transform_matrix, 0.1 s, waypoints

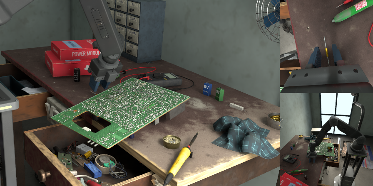R 463 174 41, -3 45 -89, 100 7 0, 34. Camera -175 -881 489, 57 74 -36, 80 -59 6
matrix: -0.064 0.997 -0.035 0.463 0.892 0.073 0.446 0.174 0.448 -0.002 -0.894 0.041; gripper: 0.034

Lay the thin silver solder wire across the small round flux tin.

matrix: -0.070 0.997 -0.038 0.462 0.892 0.079 0.446 0.177 0.448 -0.003 -0.894 0.025
